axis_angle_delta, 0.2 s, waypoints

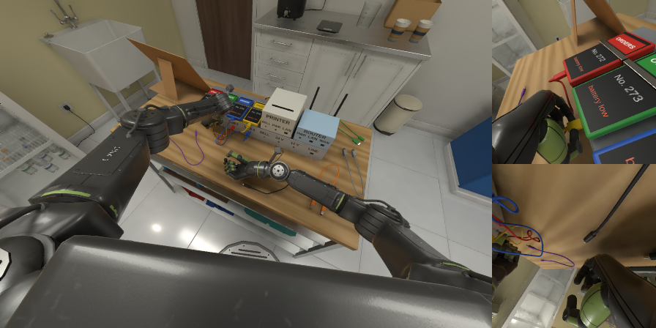R 447 138 91, 24 91 35, 1 35 -93, 10, tips 17 29 106, 18 64 108, 6 43 74, -10 40 66, -21 39 60. L 674 230 28, 23 -12 -97, -25 -97 6, 3, tips 16 -34 106, 18 -58 108, 7 -45 63, -10 -43 56, -22 -42 51. Base. Head 7 57. Camera 91 10 603, 54 7 -84, 12 -99 0

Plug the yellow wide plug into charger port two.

right position: 0.0 0.0 0.0; gripper: 1.0; thumb: 0.0 0.0 0.0; index: 0.0 0.0 0.0; middle: 0.0 0.0 0.0; ring: 0.0 0.0 0.0; little: 0.0 0.0 0.0
left position: 0.4 -0.3 0.1; rotation: 0.15 -0.71 -0.69 0.6; gripper: 0.0; thumb: 0.4 -2.0 -1.2; index: 0.4 2.0 -1.3; middle: 0.0 0.0 0.0; ring: 0.0 0.0 0.0; little: 0.0 0.0 0.0
base: 0.0 0.0 0.0
